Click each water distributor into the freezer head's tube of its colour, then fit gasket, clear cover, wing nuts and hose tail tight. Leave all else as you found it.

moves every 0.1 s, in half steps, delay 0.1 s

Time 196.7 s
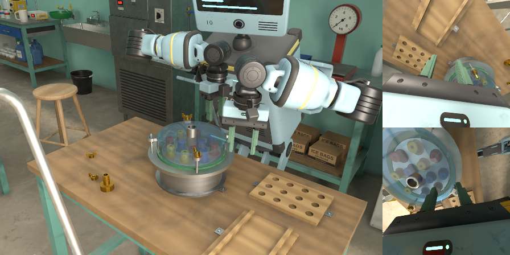C525 R514613512500600500571500570045e451562552 L531607446500600500403500524046e604575453

R394500483500472500500 L588470482500484500500e580492513
R392500482500472500500 L603492481500468500500e586508515
R389500481500474500500 L608500478500462500500
R389500481499472502500 L605502480503462499500
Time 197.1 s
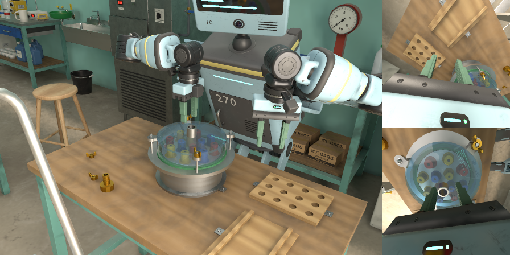C525 R491613508501600500555499583045e439567561 L551602442500600500400500508046e620572456

R390498481499472502500 L592506482503460499500
R390500483499472502500 L576518485501460498500
R390500483500472500500 L549528491500462500500
R389500481500472500500e484506524 L525532495500464500500
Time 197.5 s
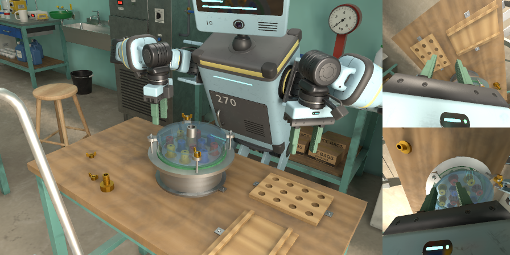C525 R467613504501600500537500593045e431572569 L569604438500600500402500479046e636577461

R389502481499472502500 L507522498501478498500
R390504481499472502500 L501508498
R394520483500472500500 L500502500500498500500
R398536484499472502500
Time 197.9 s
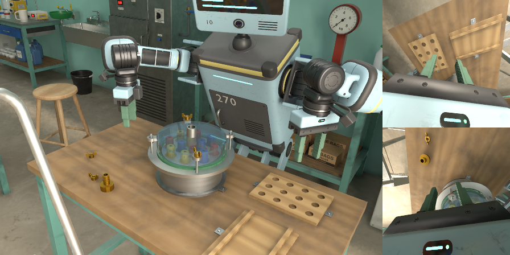C525 R444614500501600500517500599045e429574573 L571608438500600500406500466046e640579463

R408558485499472502500
R420572487499470502500
R428584487499470502500
R437588488497472501500
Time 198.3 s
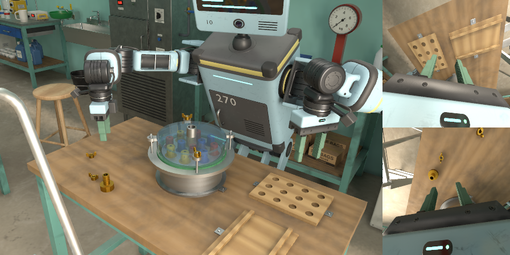C525 R424627497501600501496499600045e427581572 L571608438500600500406500465046e640579463

R451592490497472501500
R464590495499472502500
R480574496499472502500
R492552498499474502500
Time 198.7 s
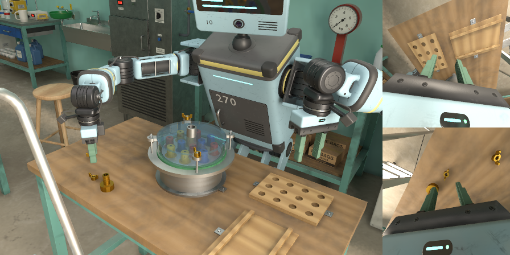C525 R414646495500600500475500597045e428591570 L571608438500600500406500465046e640579463

R500526500500484500500
hold
hold
hold
hold
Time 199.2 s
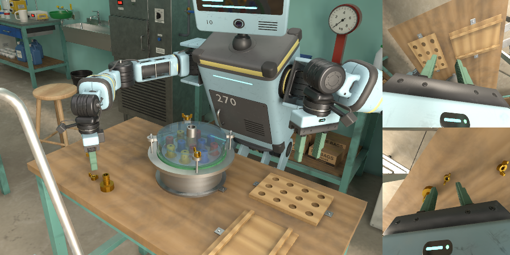C525 R414651495500600500466500594045e428594570 L571608438500600500406500465046e640579463

R498504499500506500487
R496508499500516500500
R496514501500524500500
R496518501500530500500
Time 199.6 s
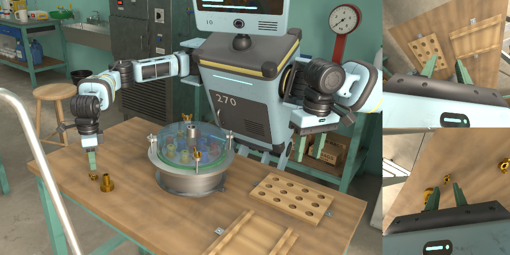C525 R414652494500600500473500596032e428594570 L571608438500600500406500465046e640579463

R494518500500532500500
R496520501499530502500
R496528501499518502500
R497538501500508500500
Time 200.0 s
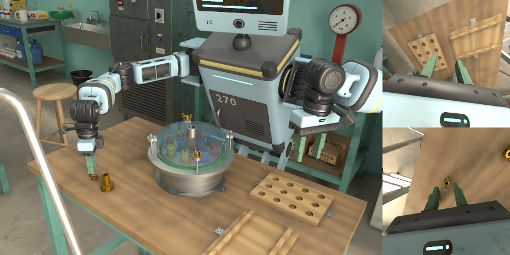C525 R413657495499600500495500600032e428596570 L571608438500600500406500465046e640579463

R500542500
R501538498
R500522500
hold
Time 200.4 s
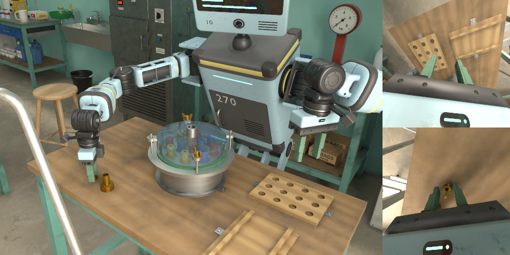C525 R412665495500600500496500600032e429600569 L571608438500600500406500465046e640579463

hold
R498498499500500500475
hold
R501500498
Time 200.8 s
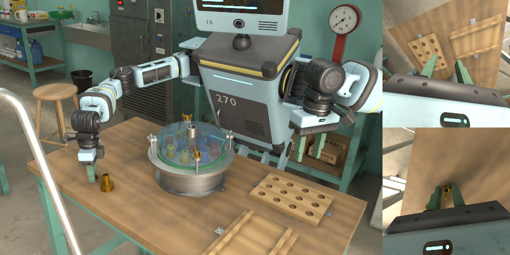C525 R412665495500600500496500600018e429601569 L571608438500600500406500465046e640579463

hold
hold
hold
R500478500
R504454501500496500500
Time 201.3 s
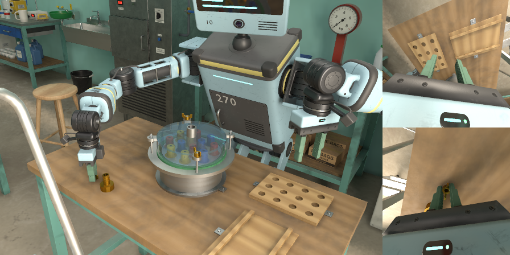C525 R412665495500600500496500600016e429601569 L571608438500600500406500465046e640579463

R512430502500484500500
R522418503500470500500
R535410503500462500500
R543412503501460498500e496450507
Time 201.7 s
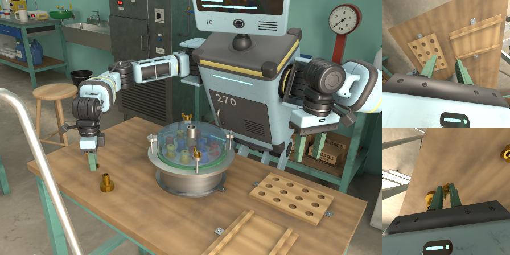C525 R415651495499600499485500599016e428594571 L571608438500600500406500465046e640579463

R545414504501462498500
R547414505500462500500
R549414505500460500500
R551418506502460501500
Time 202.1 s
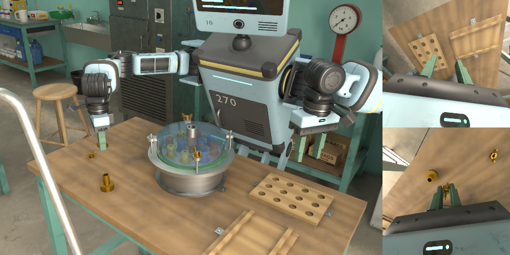C525 R424632496500600499457501590016e427585572 L571608438500600500406500465046e640579463

R561426505502462501500
R574438505501462498500
R584458508501462498500
R590474508500462500500
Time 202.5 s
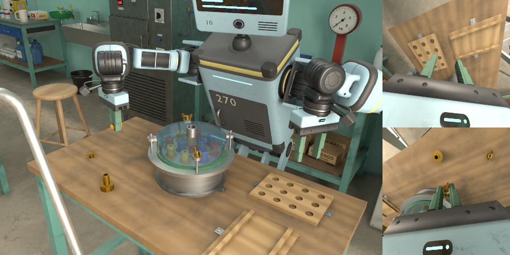C525 R438616497499600499432500574016e428577572 L571608438500600500406500465046e640579463

R594488507500462500500
R598496509501462498500
R597502511501460498500
R597502511500460500500
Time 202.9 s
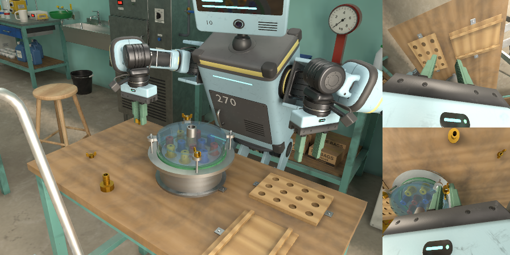C525 R458613499500600499414500551016e431575569 L571608438500600500406500465046e640579463

R598500509500462500500e522490471
R598500509500462500500
R598500509503462499500
R598500509503462499500
